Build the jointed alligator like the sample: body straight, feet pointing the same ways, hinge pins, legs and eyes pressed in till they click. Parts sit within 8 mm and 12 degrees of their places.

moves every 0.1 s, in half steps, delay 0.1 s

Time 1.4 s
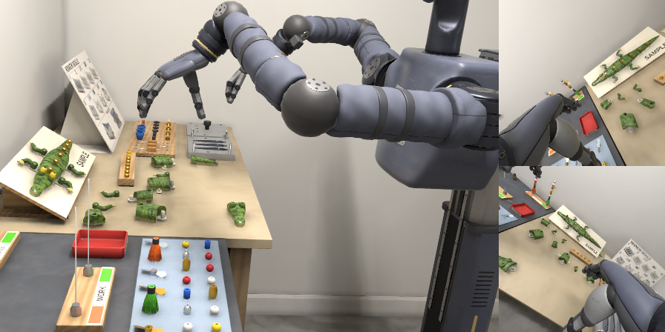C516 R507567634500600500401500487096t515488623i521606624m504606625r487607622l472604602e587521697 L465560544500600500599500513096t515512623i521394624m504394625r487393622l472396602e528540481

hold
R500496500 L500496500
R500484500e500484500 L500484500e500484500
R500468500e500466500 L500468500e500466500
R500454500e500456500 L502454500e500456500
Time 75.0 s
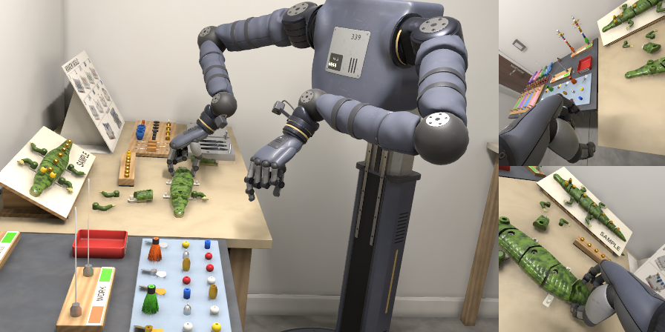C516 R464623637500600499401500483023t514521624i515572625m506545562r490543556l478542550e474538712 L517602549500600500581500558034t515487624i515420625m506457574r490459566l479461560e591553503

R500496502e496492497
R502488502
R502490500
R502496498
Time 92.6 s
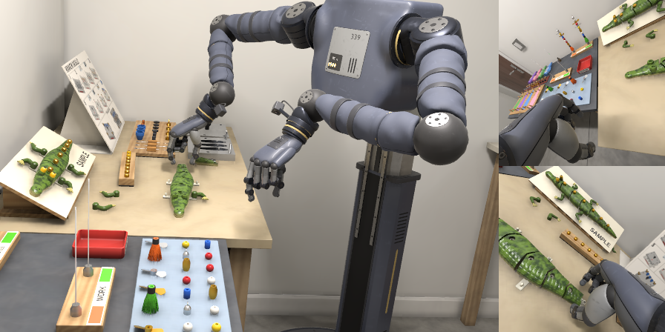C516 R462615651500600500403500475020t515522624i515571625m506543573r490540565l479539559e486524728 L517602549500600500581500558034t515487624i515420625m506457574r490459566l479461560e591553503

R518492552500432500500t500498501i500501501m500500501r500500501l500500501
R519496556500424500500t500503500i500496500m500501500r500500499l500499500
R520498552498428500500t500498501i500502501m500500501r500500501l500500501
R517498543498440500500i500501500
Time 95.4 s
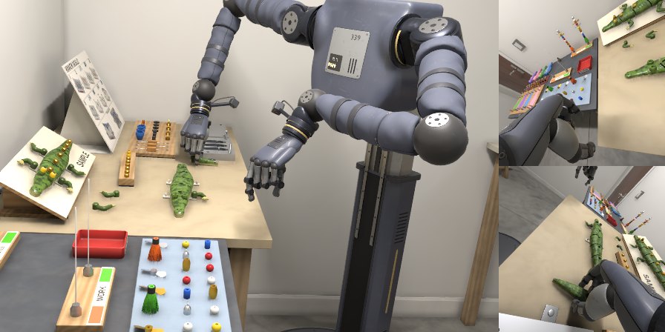C516 R471624676500600500489500401012t515528625i515566626m506543574r490540566l478539560e491507733 L517602549500600500581500558034t515487624i515420625m506457574r490459566l479461560e590553502

Rt500501500i500498500
Rt500506498i500494498m500500499r500500499l500500499
Rt501511496i502489496m500500497r500500497l501500497
Rt501515495i502486495
Ri502487496m500500497r500500497
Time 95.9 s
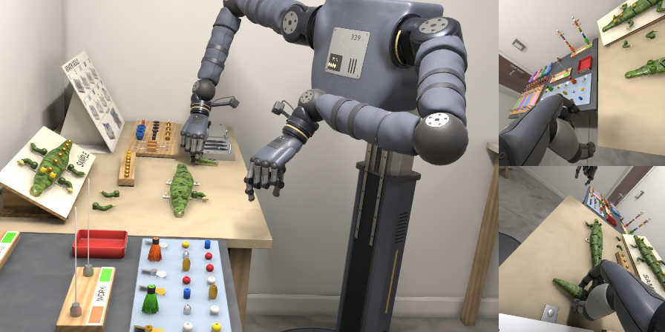C516 R471624676500600500489500401009t515530624i515564625m506544573r490540565l478539559e491507733 L517602549500600500581500558034t515487624i515420625m506457574r490459566l479461560e590553502

Rm500500497r500500497l501500497
Ri502487496m500500497
Rm500500497r500500497
Rm500500497r500500497l500500498
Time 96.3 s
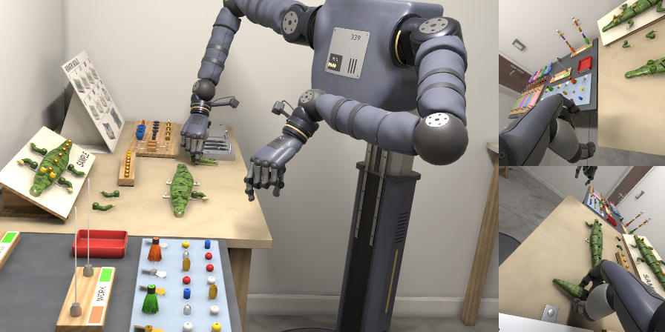C516 R471624676500600500489500401009t515530624i516564625m506544569r490540561l479539555e491507733 L517602549500600500581500558034t515487624i515420625m506457574r490459566l479461560e590553502

hold
R500492500m500500497r500501497l500501498
R500480500
R500470498500494500500m500500497l500501499
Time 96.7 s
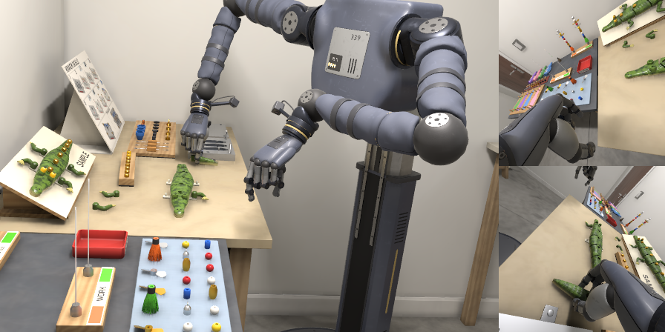C516 R471622676500600500489500401009t515530624i516564625m507544565r490540558l479540552e492505732 L517602549500600500581500558034t515487624i515420625m506457574r490459566l479461560e590553502

R501464496500482500500
R499468492500466500500m500501498r499501499l500501499
R496480487500448500500
R496492485500436500500
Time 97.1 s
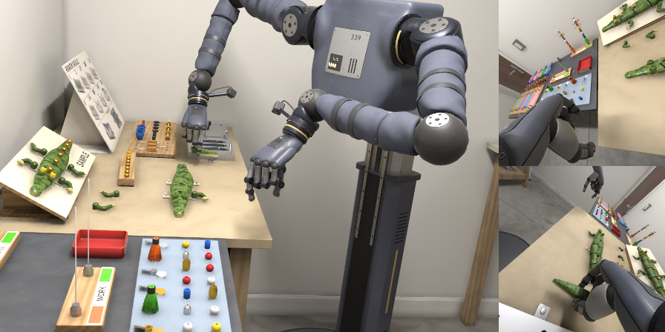C516 R471616674500600500513500401009t515530624i516564625m507545563r490541557l478541551e489500729 L517602549500600500581500558034t515487624i515420625m506457574r490459566l479461560e590553502

R496496485500432498500r500502499l500501499
R496494485500428500500
R499494484498428500500
R499494484498430500500e516598527
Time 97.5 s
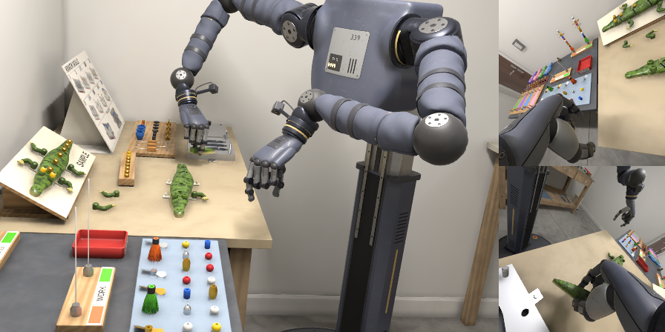C516 R471615671500600500556500417009t515530624i516564625m507545563r490543556l478542551e485504727 L517602549500600500581500558034t515487624i515420625m506457574r490459566l479461560e590553502

R496494487500436500500e542644537
R493494491502438502500e543658519
R494494489502434502500
R495494481500430500500
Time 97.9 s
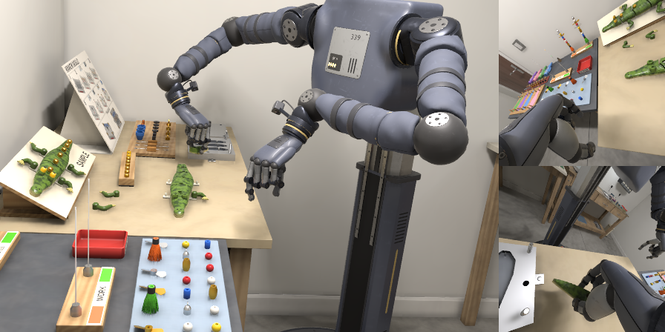C516 R470614669500600500591500458009t515530624i516564625m507545563r490543556l478542551e492537731 L517602550500600500581500558034t515487624i515420625m506457574r490459566l479461560e590553502

R495494479500432500500
R497494481500440500500
R498494488500456500500 L502500500500498500500
R499496494500472500500
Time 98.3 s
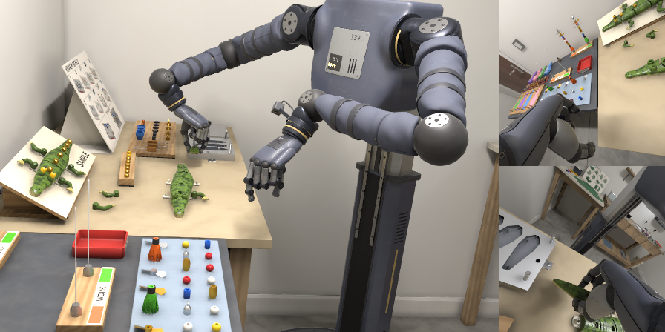C516 R469613665500600500600500497009t515530624i516564625m507545563r490543556l478542551e489548724 L517602549500600500581500558034t515487624i515420625m506457574r490459566l479461560e590553502

L500498502500500500500
hold
R500500500502500500500
hold
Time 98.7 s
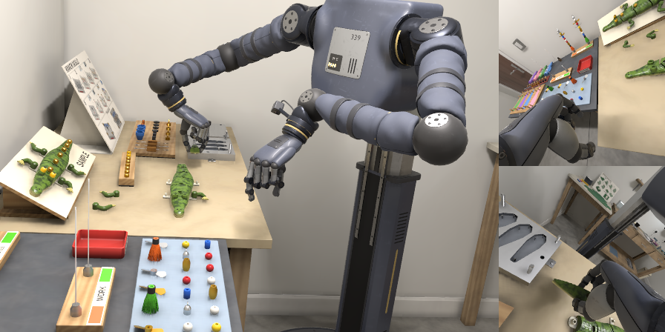C516 R469612665500600500600500506009t515530624i516564625m507545563r490543556l478542551e488550721 L517602549500600500581500559034t515487624i515420625m506457574r490459566l479461560e590553503

hold
R489502494e493500493
R476506488e485504481
R463514482500498500500e479512470
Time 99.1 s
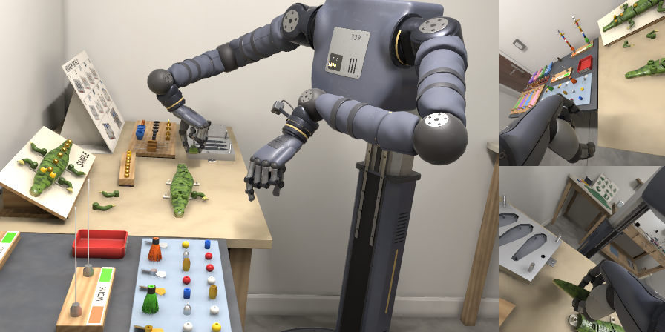C516 R466613664500600501600500506009t515530624i516564625m507545563r490543556l478542551e486550719 L517602549500600500581500559034t515487624i515420625m506457574r490459566l479461560e590553503

R457520481e475514465
R470528487498498502500e484512473
R489534494
R500532500 L502500500
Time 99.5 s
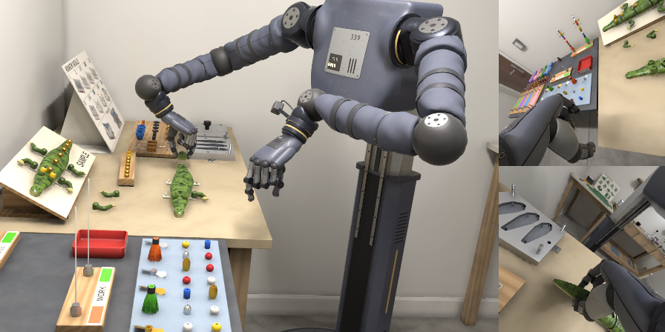C516 R460619661500600500600500507009t515530624i516564625m507545563r490543556l478542551e483553714 L516602549500600500581500559034t515487624i515420625m506457574r490459566l479461560e590553503

R502524500
R500518500
R500516500
Rt502514496
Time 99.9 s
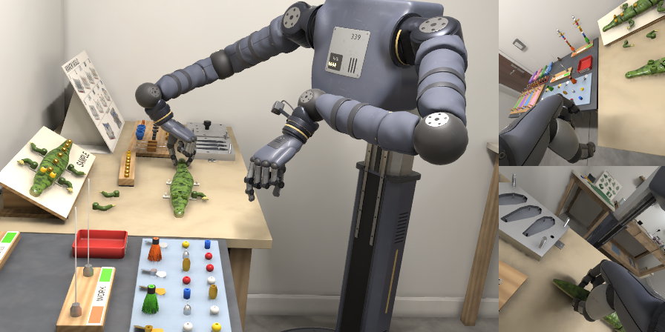C516 R460624661500600500600500507009t515530624i516564625m507545563r490543556l478542551e483555713 L517602549500600500581500559034t515487624i515420625m506457574r490459566l479461560e590553503

R500502500
hold
hold
Rt502511497i501490497
Rt500504499i500497499
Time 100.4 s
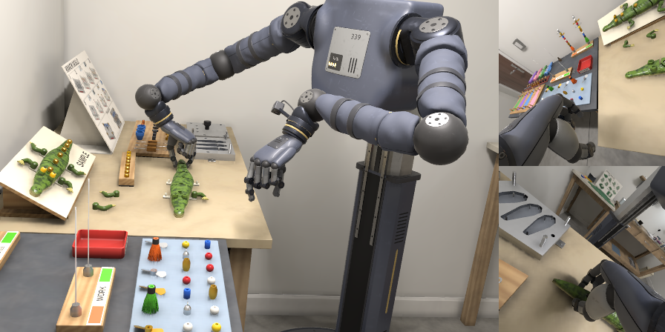C516 R460624661500600500600500507009t515530624i516564625m507545563r490543556l478542551e483555712 L517602549500600500581500559034t515487624i515420625m506457574r490459566l479461560e590553503

Rt500499500i500501500
Rt500498500i501502500
Rt500497500i500503500
Rt500496500i500504500
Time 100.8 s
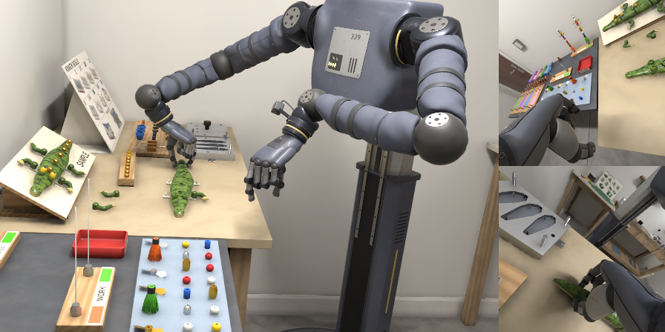C516 R460624661500600500600500507012t515528624i516566625m507545563r490543556l478542551e483555712 L517602549500600500581500559034t515487624i515420625m506457574r490459566l479461560e590553503

Rt500494500i500505500m500499505r500498504l500498504
Ri500504500m500499506r500499504l500499503
Rt500496500m500500507r500498507l501498506
Ri499501500m500500506l500500503
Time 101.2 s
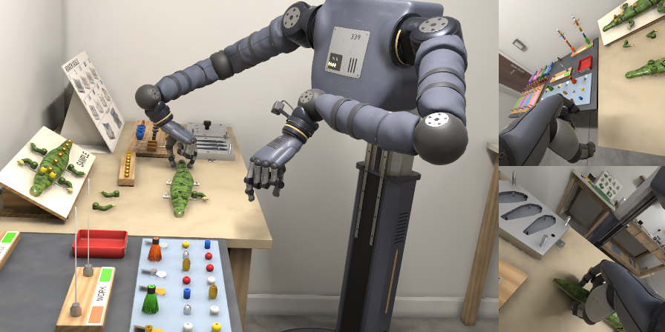C516 R460624661500600500600500507020t515523624i516571625m507544568r490542559l478541554e483555712 L517602549500600500581500559034t515487624i515420625m506457574r490459566l479461560e590553503

R500498500m500500505r500500504l500500503
R500488500r500500502l500500502
R500472500r500500502
R500446500m500500501
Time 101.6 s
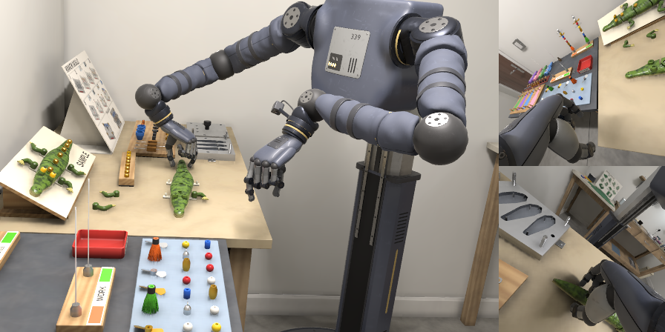C516 R460622661500600500600500507022t515521624i515572625m507544573r490541564l478540557e483554713 L517602549500600500581500559034t515487624i515420625m506457574r490459566l479461560e590553503

R500424500r500500502l500500501e489462516
R502414500e485450518
R502418500e488454514
R500440500500500498500l501499501e492468509
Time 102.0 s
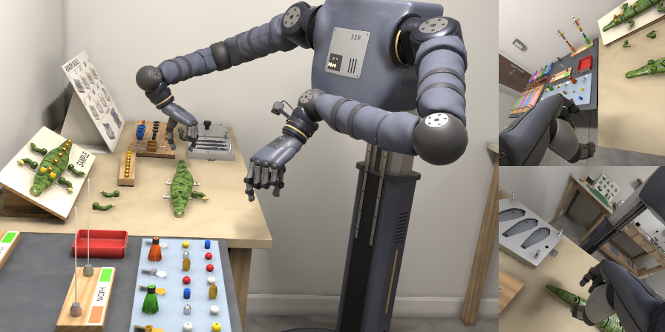C516 R460608661499600500600501507022t515521624i515572625m507544574r490541566l478540559e481547716 L517602549500600500581500559034t515487624i515420625m506457574r490459566l479461560e590553503

R500464500e495482503
R500484500e498490502
R500494500
hold
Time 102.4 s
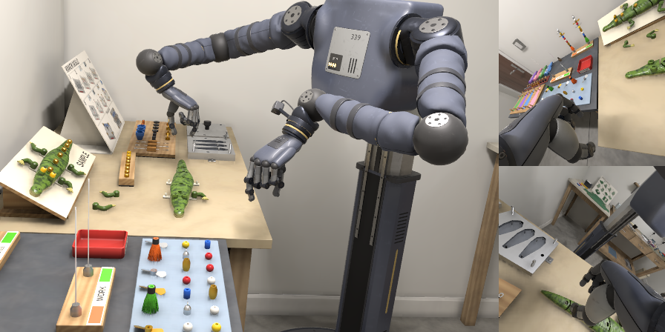C516 R460599661500600500600500507022t515521624i515572625m507544574r490541566l479539559e480542717 L517602549500600500581500559034t515487624i515420625m506457574r490459566l479461560e590553503

hold
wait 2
R505502497498502498500
R509502493494502497500
R516502488493504495500
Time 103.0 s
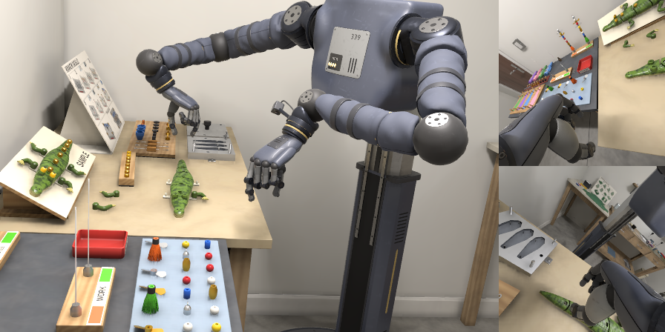C516 R461599660501600498600499506022t515521624i515572625m507544574r490541566l479539560e480542718 L517602549500600500581500559034t515487624i515420625m506457574r490459566l479461560e590553503

R521500485491506492500
R523500482488508490500
R528500480484510487500e504488511
R532498477482512485500e504484513
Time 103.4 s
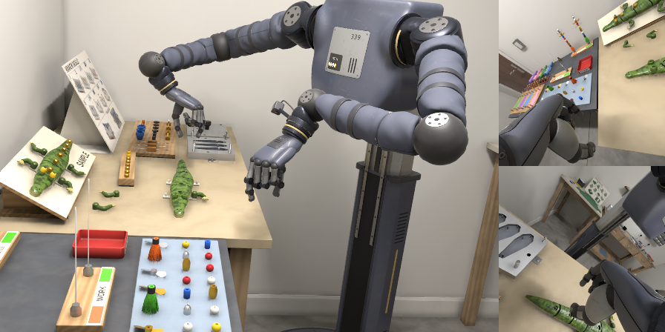C516 R467599656508599489600492501022t515521624i515572625m507544574r490541566l479539560e481541719 L517602549500600500581500559034t515487624i515420625m506457574r490459566l479461560e590553503

R533494473482514485500e506490511
R536492467481516483500e508490512
R536488464477520480500e508486513
R533484459477524480500e510486516
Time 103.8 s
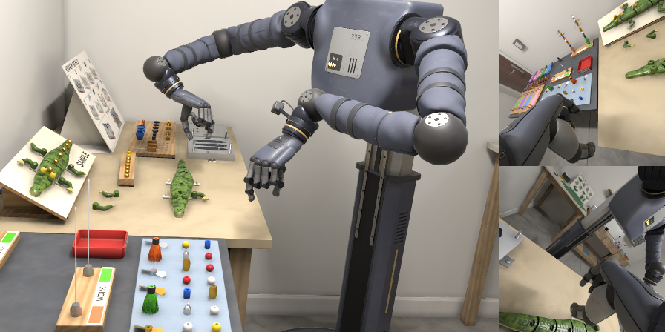C516 R475597648518594473597478491022t515521624i515572625m507544574r490541566l479539560e483538722 L517602549500600500581500559034t515487624i515420625m506457574r490459566l479461560e590553503

R530478456477528478500e510484516
R522472453476532476500e508484513
R514470452476536476500e508482513
R502466450476540476500
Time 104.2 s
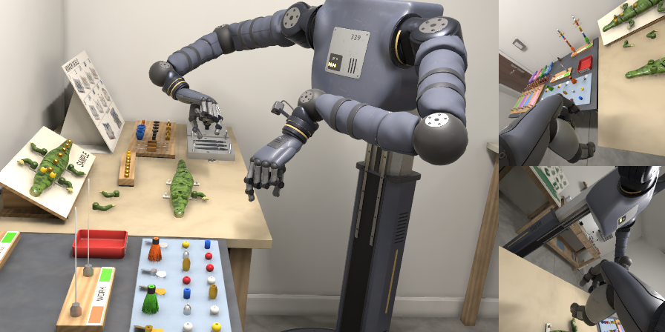C516 R480592637525584452588460474022t515521624i515572625m507544574r490541566l479539560e485535725 L517602549500600500581500559034t515487624i515420625m506457574r490459566l479461560e590553503

R488464449476544476500
R474462451478548476500
R457462452480552476500
R442466458484556477500
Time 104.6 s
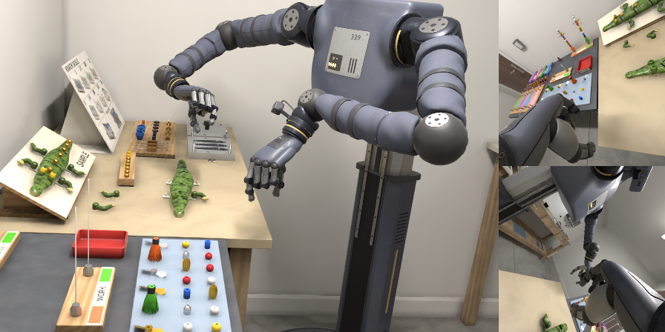C516 R476584627520572434569442457022t515521624i515572625m507544574r490541566l479539560e486533727 L517602549500600500581500559034t515487624i515420625m506457574r490459566l479461560e590553503

R427472465485558479500
R415478476489562480500e503482507
R407486485493564479500e501484504
R404496494498562477500e501486504
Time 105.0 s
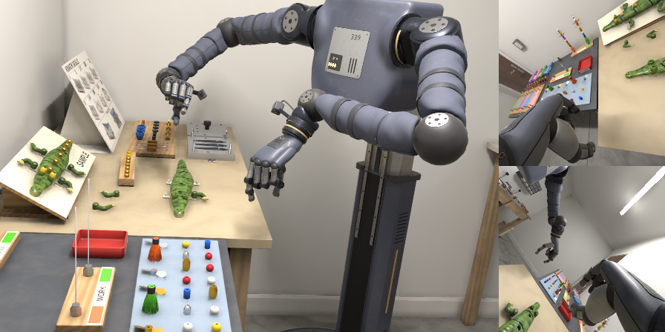C516 R456578620496564423530428438022t515521624i515572625m507544574r490541566l479539560e487530729 L517602549500600500581500559034t515487624i515420625m506457574r490459566l479461560e590553503

R404506504502562478500
R409516511510560479500
R422528515518556479500e502496502
R439540516526550480500e494492497
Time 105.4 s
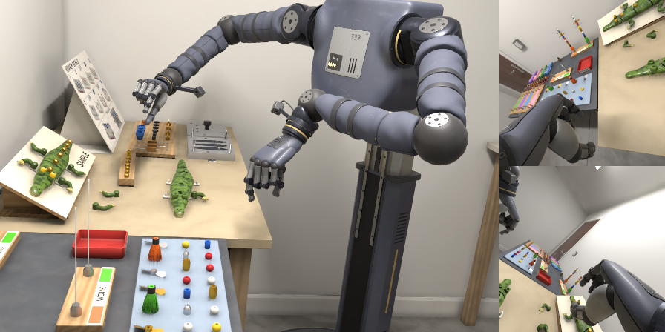C516 R438581621477570432493429430022t515521624i515572625m507544574r490541566l479539560e488529729 L517602549500600500581500559034t515487624i515420625m506457574r490459566l479461560e590553503

R459550517537538486500e493496495
R479558519548522494500e493502493
R496562524555508499500e491506490
R503558529558494506500
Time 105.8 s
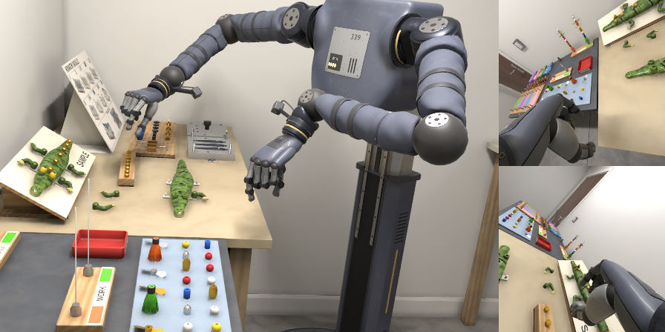C516 R430594628469589466469457415022t515521624i515572625m507544574r490541566l479539560e486528728 L517602549500600500581500559034t515487624i515420625m506457574r490459566l479461560e590553503

R516560535564478505500
R518552539560468504500
R519544542554462503500e488502488
R523536544550458502500e486494488
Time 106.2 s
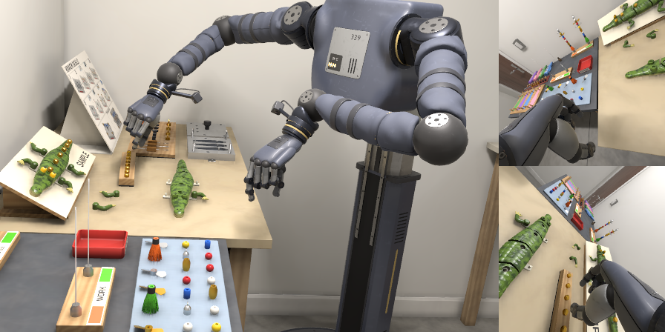C516 R433606637470595500490497401022t515521624i515572625m507544574r490541566l479539560e483529725 L517602549500600500581500559034t515487624i515420625m506457574r490459566l479461560e590553503

R525528543545454499500
R528520541541450495500
R530514537536446492500e488498488
R529508535530444489500e488496488
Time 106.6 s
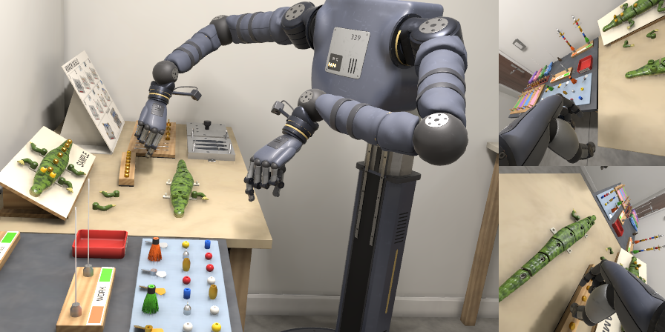C516 R439611647469593518527527408022t515521624i515572625m507544574r490541566l479539560e481529723 L517602549500600500581500559034t515487624i515420625m506457574r490459566l479461560e590553503

R529502533525444486500e488496488
R532498530521444485500e488496488
R530492525515444484500e488494488
R529488521511446482500e488494488
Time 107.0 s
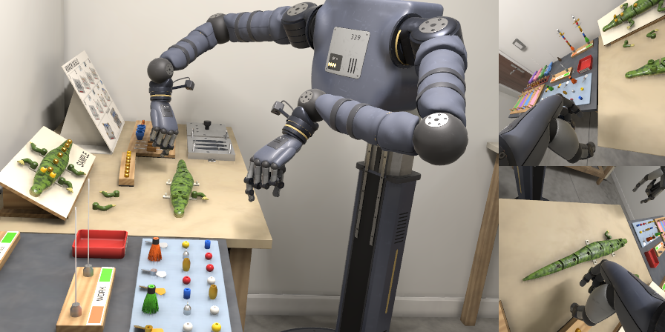C516 R446611653470593520564535432022t515521624i515572625m507544574r490541566l479539560e479528721 L517602549500600500581500559034t515487624i515420625m506457574r490459566l479461560e590553503

R527484521507448481500
R525482518505452481500
R524482516503454480500e490498488
R522482514499456480500e490494488
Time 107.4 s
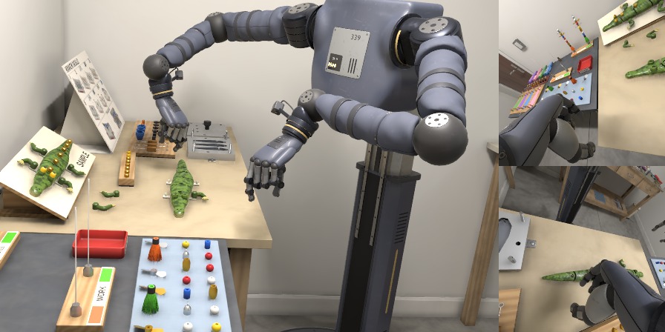C516 R452607657478596514589526462022t515521624i515572625m507544574r490541566l479539560e477527719 L517602549500600500581500559034t515487624i515420625m506457574r490459566l479461560e590553503

R520480512497460479500e491494490
R518480511497466481500e493494493
R516480511497470483500e495494495
R515482509494472485500e495492495
